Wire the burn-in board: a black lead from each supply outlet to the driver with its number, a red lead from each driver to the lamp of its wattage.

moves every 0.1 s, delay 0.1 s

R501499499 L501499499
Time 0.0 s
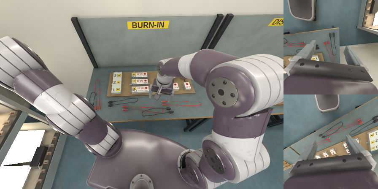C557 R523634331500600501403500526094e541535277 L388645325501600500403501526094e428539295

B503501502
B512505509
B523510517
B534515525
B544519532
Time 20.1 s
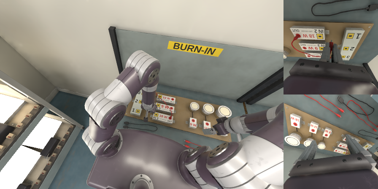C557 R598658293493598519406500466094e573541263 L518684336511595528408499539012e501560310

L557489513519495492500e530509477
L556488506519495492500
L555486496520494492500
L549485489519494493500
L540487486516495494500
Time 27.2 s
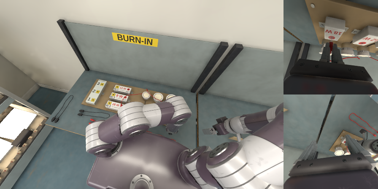C557 R598658293493598519406500466094e573541263 L552702336518571568403500526012e529593292

L498507499
L499504499
hold
L498502499
hold
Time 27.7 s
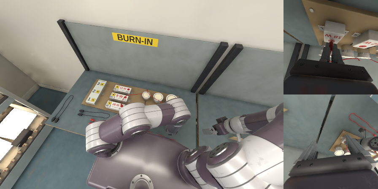C557 R598658293493598519406500466094e573541263 L552704336519570569403500526012e529596292

L498502499
L498505499
L498508499
L498510499
L498510499
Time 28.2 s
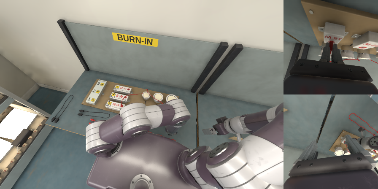C557 R598658293493598519406500466094e573541264 L552706336519569570403500526012e530598292

L498509499
hold
hold
L498506499
L498503499
L498500499
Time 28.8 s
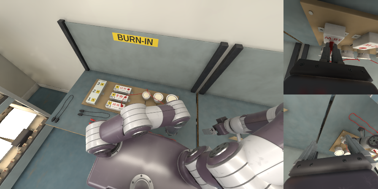C557 R598658293493598519406500466094e573541263 L552706336519569570403500526012e530598292

L499498499
L499497499
hold
hold
L499497499500500499516
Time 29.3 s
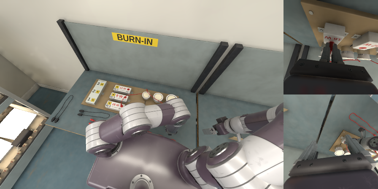C557 R598658293493598519406500466094e573541263 L552706336518571568403500526012e529596292

hold
hold
hold
hold
hold
L497493496
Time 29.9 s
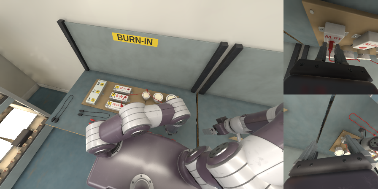C557 R598658293493598519406500466094e573541263 L552705336519571568403500526028e529596292

L495482490500501500500
L495476494496506502500
L496478508491513504500
L493484515488518505500
L484491512487521506500
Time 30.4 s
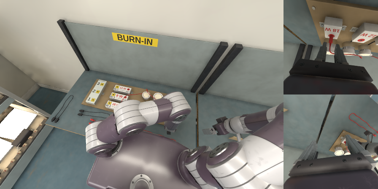C557 R598658294493598519406500466094e573541264 L550696336525577558408500539028e522582299

L476497502487522508500
L471500491488521509500
L468500483488521510500
L467501480489521511500
L466501480490521512500
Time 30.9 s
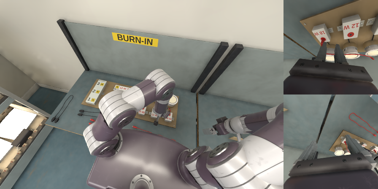C557 R598658293493598519406500466094e573541263 L536695333528592526432500573028e509573310

L465501480491522513500
L465501482492521513500
L465501483493521514500
L465502484494521515500
L465502486496522515500
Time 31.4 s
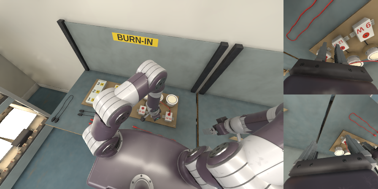C557 R598658293493598519406500466094e573541263 L518695323510599504467500594028e505569315

L466502490497521515500
L466502493498521516500
L468504496499522516500
L469506497501522516500
L472510494502521515500
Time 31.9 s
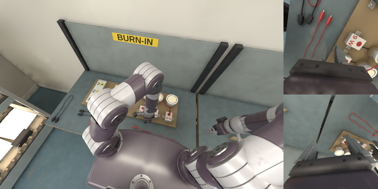C557 R598658293493598519406500466094e573541263 L499697319481598501508501600028e502573311

L475515487503519514500
L481519485504516511500
L488521488503510507500
L494517493501505503500
L498508498500502501500
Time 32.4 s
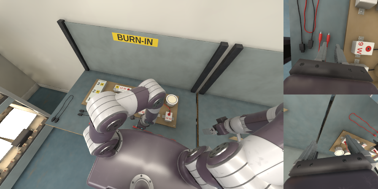C557 R598658293493598519406500466094e573541263 L489706314464592513535500594028e505583303

hold
hold
L499499499
hold
hold
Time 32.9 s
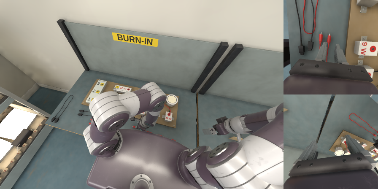C557 R598658293493598519406500466094e573541263 L489708313463592514536500593028e506586303

L499499499
hold
L499500499
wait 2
L495503500503499506496
L490507500505499512500
L490508501505499514500
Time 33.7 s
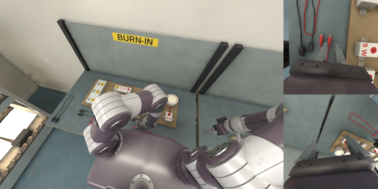C557 R598658293493598519406500466094e573541263 L487709313455588517535500594024e510590301

L490509501505499514500
L491509500506499514500
L492509500505498513500
L494511500504499509500
L496513500502500505500
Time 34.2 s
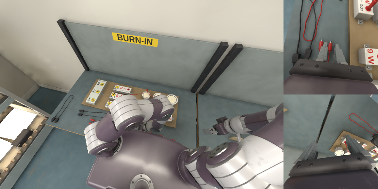C557 R598658293493598519406500466094e573541263 L483715314435572523533500594024e517604299

L498511500501500502500
L499507500
L499503499
hold
hold
L499501499500500500477
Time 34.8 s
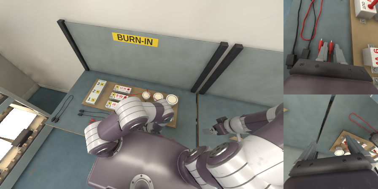C557 R598658293493598519406500466094e573541263 L483718314433570524533500594024e518608298

hold
hold
hold
hold
L500501501500500499500
hold
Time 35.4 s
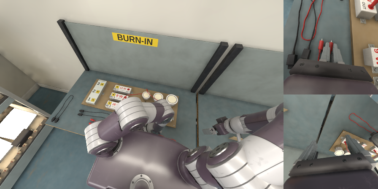C557 R598658293493598519406500466094e573541263 L482718314433570523533500594012e518609299

hold
L499493501500500499500
L499478503
L500467511499497494500
L502464524499492486500
L501463531499488481500
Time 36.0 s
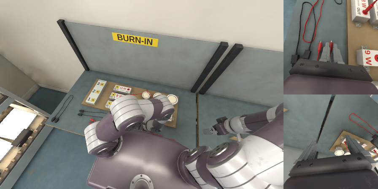C557 R598658293493598519406500466094e573541263 L483710316436574522531499595012e515599301

L496465529500487479500
L492469526501487478500
L489475524501487478500
L488481526501487478500
L488486533502487477500
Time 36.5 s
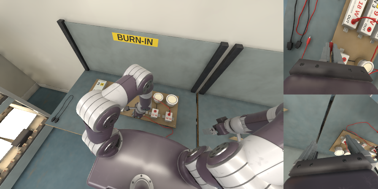C557 R598658293493598519406500466094e573541263 L481692333471595508503492600012e486568315

L489491537503488479500
L489494540503488480500
L490496543504489480500
L489497547505489480500
L488498550506488479500e460507528
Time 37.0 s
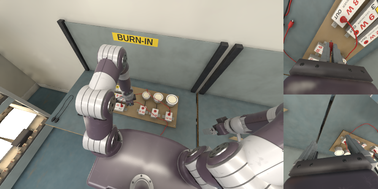C557 R598658293493598519406500466094e573541263 L475688354509599511477491597012e466563336

L488498552506488478500
L487496554507488477500
L486495557508488477500
L486498559508489478500
L488510552508490479500
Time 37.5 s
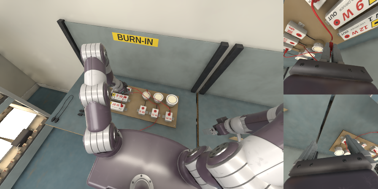C557 R598658293493598519406500466094e573541263 L469687384545585528452496588012e445575344

L490520541507491482500
L494525524505494489500
L499523509503497496500
L501513501
hold
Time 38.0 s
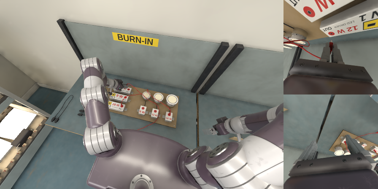C557 R598658293493598519406500466094e574541262 L465698399559570540443501582012e438594348

L501500499
hold
L501501499
L504504498
L506508498
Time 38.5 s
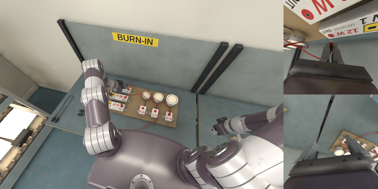C557 R598658293493598519406500466094e573541263 L465699399558571540443500582012e439595348

L504509499
L501508499
L500508499
L500506499
L500504498
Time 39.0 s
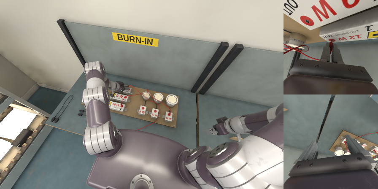C557 R598658293493598519406500466094e573541263 L467704399558570540443500582012e439599349

L500504498
hold
hold
L501506498
L501509498
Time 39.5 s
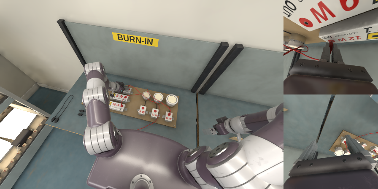C557 R598658293493598519406500466094e573541263 L467704399558570541443500582012e439600349

L501511497
L500514497
hold
hold
L501510497
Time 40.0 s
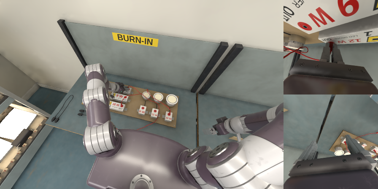C557 R598658294493598519406500466094e573541264 L466706400559569542443499582012e438603350

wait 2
L501507498
L501504498
L501501499
L501498499
hold
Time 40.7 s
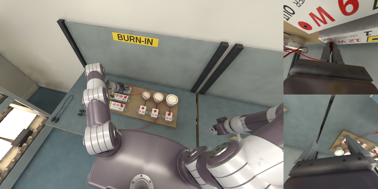C557 R598658293493598519406500466094e573541263 L466706399558570541443500582012e439601349

hold
hold
L501498499500500500516
hold
hold
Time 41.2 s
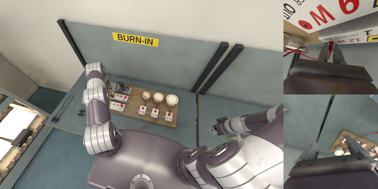C557 R598658293493598519406500466094e573541262 L467705398558571540443500582028e440601349

hold
hold
hold
L497493496
L492481490
L492474478498502504500
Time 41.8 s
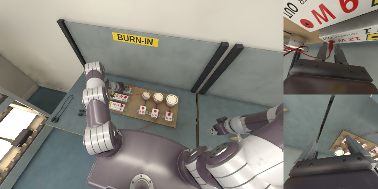C557 R598658293493598519406500466094e573541262 L465702396558571540443500582028e438597348

L496475463493504511500
L505482451489505516500
L515493443488506518500
L520501439488507519500
L521503437489507520500
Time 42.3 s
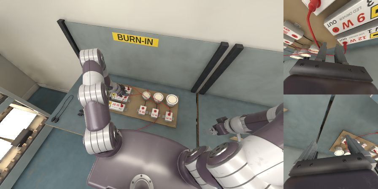C557 R598658293493598519406500466094e573541263 L469695371538590522450499587028e449575343

L520502438489507520500
L520501437489507520500
L518501442490506518500
L514501449492505516500
L512501456493504514500
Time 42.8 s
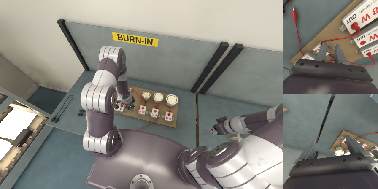C557 R598658293493598519406500466094e573541263 L478696341505600504460499592028e473569331

L514502453492505515500
L517504447492506518500
L517508444492506519500
L515515447493505518500
L511521460494504515500
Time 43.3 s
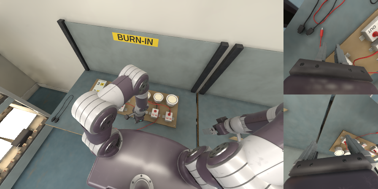C557 R598658293493598519406500466094e573541263 L486698317475597493469499595028e490573313

L505524476496503509500
L500521489497501504500
L499511496
hold
hold
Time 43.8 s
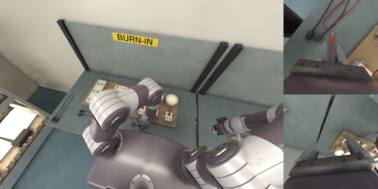C557 R598658293493598519406500466094e573541263 L488708307462592489472500596028e504586308

hold
L494504499498500506500
L488508498496499512500
L486509498496499514500
L488509499496499514500
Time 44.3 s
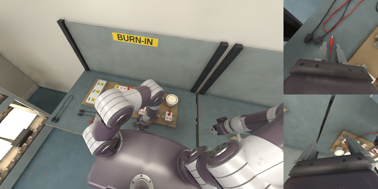C557 R598658293493598519406500466094e573541263 L484710307449585484471500596028e507593310

L490509498496499515500
L491510498496499514500
L494512498497499510500
L496513499499499505500
L497510499500500502500
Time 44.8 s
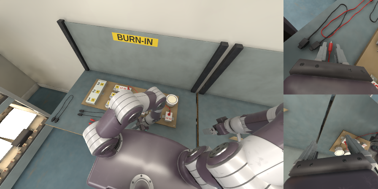C557 R598658293493598519406500466094e573541263 L480716306433571478469500595028e511607312

L499507500
hold
hold
L499501500500500499472
hold
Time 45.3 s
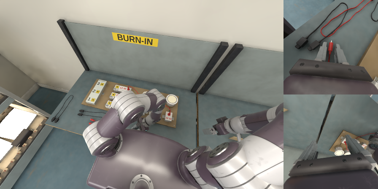C557 R598658293493598519406500466094e573541263 L480718306432570478470500595020e511609312

hold
hold
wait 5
Le504500503
Le508500506
Le509500507
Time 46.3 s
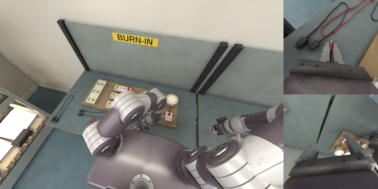C557 R598658293493598519406500466094e573541263 L480718306432570478470500595013e513609314

L499500499e509498506
Re500500500 L499489499e505488504
L500475500501499499500
L503470501503495493500
L505471501505491486500
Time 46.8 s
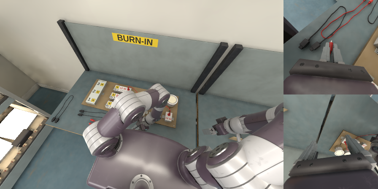C557 R598659293493598519406500466094e573542263 L481710306437575478467499594013e513598316

L507473503507488483500
L510473506508487482500
L514473508509487482500
L517474511510487482500
L519478515511487483500
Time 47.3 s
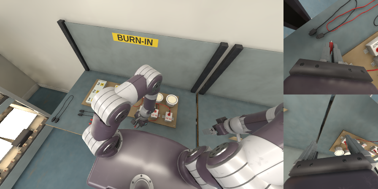C557 R598659293493598519406500466094e573542263 L489696310471594482445500584013e500573315

L522482518512486483500
L526486523513486484500
L528490527514487485500
L529494529515487485500
L529497530516487486500
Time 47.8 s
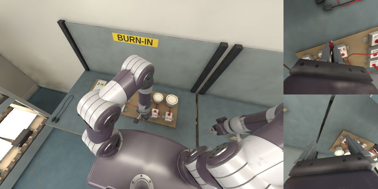C557 R598659293493598519406500466094e573542263 L503689324503600504425500567013e494563312

L529498530517487487500
L529498531517487487500
L528498530518487488500
L527498528519487489500
L525501523519487490500
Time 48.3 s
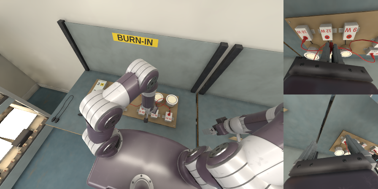C557 R598659293493598519406500466094e573542263 L518688339519592535412500548013e497566311

L522505517520487491500
L513511503519488493500
L503518491516490494500
L499521490510494496500
L499522494505498498500
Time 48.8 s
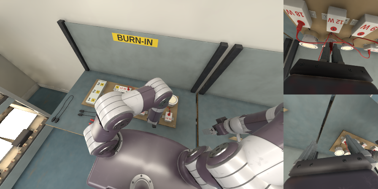C557 R598659293493598519406500466094e573542263 L525695343519572567404500527013e512585303

L499516498
L499506499500500500500
hold
hold
L497504499
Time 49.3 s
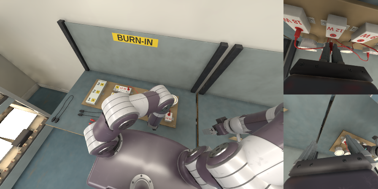C557 R598659293493598519406500466094e573542263 L525699343518570569403500526013e514589302

L496508500
L497509500
L498508500
L498508499
L499508499
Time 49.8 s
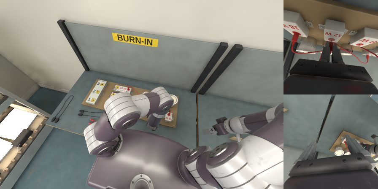C557 R598659293493598519406500466094e573542263 L524704343518570568403500526013e515594303

hold
hold
hold
L498505499
L498508499
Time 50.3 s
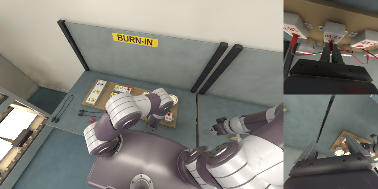C557 R598659293493598519406500466094e573542263 L524705343519570569403500526013e515596303

L498510498
L499509499
L498509498
L498509498
hold
